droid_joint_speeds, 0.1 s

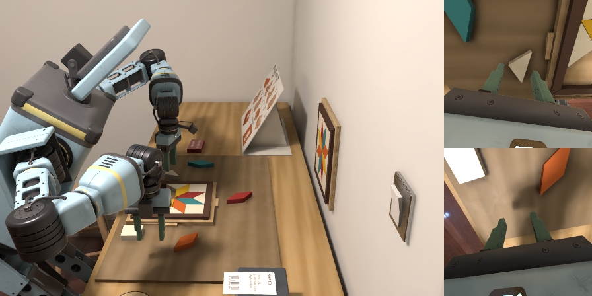R joints 134 81 -91 137 99 -96 -29, 352 -340 901, 1 0 -100, 100 -9 1, 46. L joints 146 39 -110 129 -78 75 64, 388 142 875, -1 -1 -100, -36 -93 1, 51. Torso joints 323. Base. Camera 461 -1446 1600, 6 92 -39, 100 -7 -1

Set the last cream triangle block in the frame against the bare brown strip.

[0.00, 0.00, 0.00, 0.01, 0.00, 0.00, 0.01, 0.58, -0.10, 0.01, -0.07, 0.03, -0.16, -0.07, 0.04, 0.53, 0.000, 0.000, 0.000, 0.00]
